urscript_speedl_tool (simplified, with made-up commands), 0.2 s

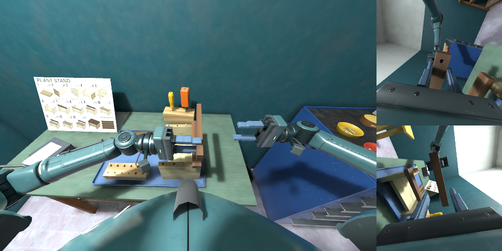R 169 311 281, -100 1 3, -1 -100 0, 50. L 27 310 224, 100 1 -4, 0 100 1, 31. Base. Head 0 45. Camera 560, 0 71 71, 100 0 0

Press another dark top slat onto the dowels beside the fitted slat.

right: speedl(in_tool([0.001, 0.001, 0.002, -0.06, -0.01, -0.01]), a=5)
right: rq_move(139)
left: speedl(in_tool([0.002, -0.004, 0.008, 0.03, -0.04, -0.03]), a=5)
left: rq_move(255)
set_base([0.000, 0.000, 0.00])
set_head([0.00, 0.00])
